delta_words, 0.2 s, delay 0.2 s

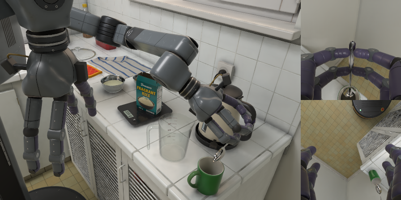R -160 312 378, 0 100 0, 12 0 99, 151, tips 22 -87 176, 22 87 176, -22 87 176, -22 -87 176. L 266 403 506, 81 52 -28, -30 -4 -95, 5, tips 22 14 155, 22 -11 155, -22 -10 155, -22 12 156. Camera 646, 1 52 85, 100 -2 0

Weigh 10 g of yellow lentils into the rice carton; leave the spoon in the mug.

R right 0t500500500i500500500m500500500r500500500 L left 8 down 38 away 4 tipaway 0 close 5t500497498i500503499m500504497r500497498
